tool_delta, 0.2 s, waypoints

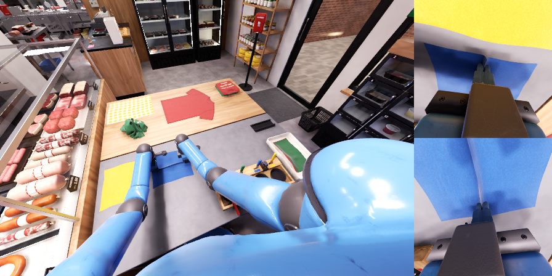R -141 825 488, 0 100 1, -34 -1 94, 2. L -332 825 420, -1 100 1, -34 -1 94, 3. Base. Camera 838, 0 77 64, 100 0 0

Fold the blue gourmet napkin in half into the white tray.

R500500504500500500498 L500499505501500500503 B500500500
